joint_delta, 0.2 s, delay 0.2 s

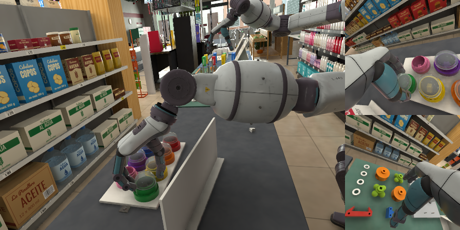R joints 104 22 -67 102 47 -98 67, 763 58 272, 0 0 -100, 100 0 0, 119, tips 21 -14 152, 30 130 154, 6 130 155. L joints 33 63 20 62 39 -65 23, 558 999 58, 0 0 -100, -57 -82 0, 55, tips 21 -14 153, 30 -89 155, 6 -89 155. Torso joints 466. Base. Camera 179 1320 402, 58 -73 -35, -80 -58 -12

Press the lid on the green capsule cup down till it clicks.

Rt500500500 L499504503505502492501480t500490499i500507499m500506499 B500500500
